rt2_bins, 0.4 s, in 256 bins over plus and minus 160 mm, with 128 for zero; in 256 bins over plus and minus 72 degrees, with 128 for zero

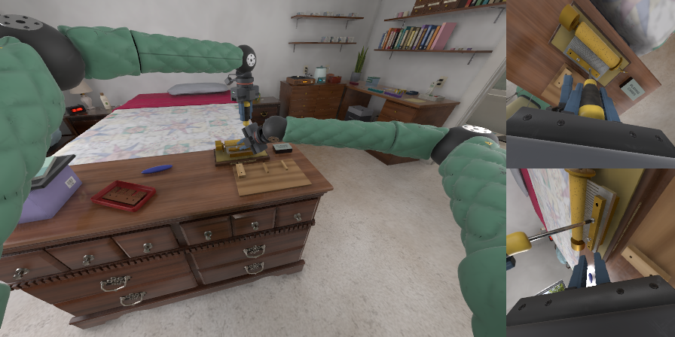R 804 -22 113, 60 56 -58, -42 -39 -82, 14. L 864 -49 216, 0 -1 -100, 58 -81 0, 29. Base. Head -6 35. Camera 144 -10 461, 81 -8 -58, -10 -100 0

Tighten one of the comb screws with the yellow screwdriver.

0 128 128 128 128 128 128 222 129 128 124 129 128 189 255 128 128 128 128 128
